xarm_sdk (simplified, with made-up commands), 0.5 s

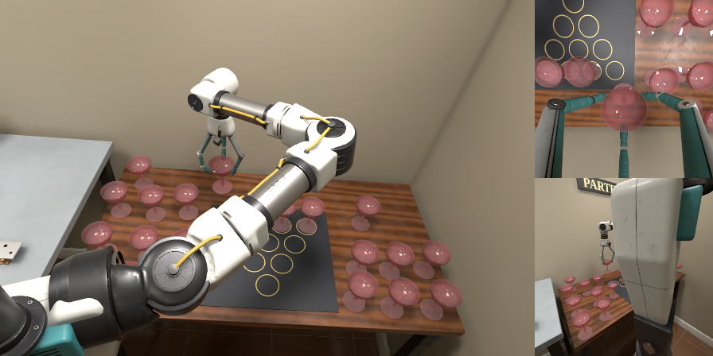R 548 -397 966, 1 0 -100, 77 64 1, 73, tips 0 -42 199, 38 22 200, -37 21 199. Base. Camera -257 -219 1733, 66 -28 -70, -32 -94 7
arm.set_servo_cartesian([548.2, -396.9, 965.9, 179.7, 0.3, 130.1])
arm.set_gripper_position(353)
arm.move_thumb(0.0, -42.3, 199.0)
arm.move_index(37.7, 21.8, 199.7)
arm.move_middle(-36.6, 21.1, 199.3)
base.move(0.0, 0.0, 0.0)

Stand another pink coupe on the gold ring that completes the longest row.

arm.set_servo_cartesian([481.0, -403.9, 983.1, 180.0, -0.1, 130.1])
arm.set_gripper_position(280)
arm.move_thumb(0.0, -38.4, 198.5)
arm.move_index(32.4, 18.2, 199.2)
arm.move_middle(-32.3, 18.4, 199.3)
base.move(-0.1, -0.1, 0.0)
